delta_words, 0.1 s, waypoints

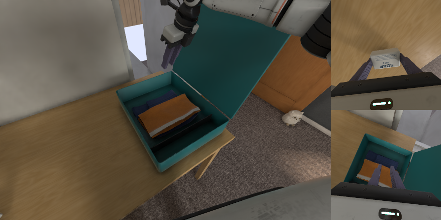R 11 296 523, -27 93 26, 70 0 72, 32. L -570 527 13, -4 98 -17, 98 0 -20, 94. Base. Head -14 49. Camera 1335, 0 75 66, 100 0 0

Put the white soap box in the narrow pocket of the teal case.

R down 1 tipaway 0 L right 35 up 3 away 15 ccw 3 close 10 B500500500 E505500
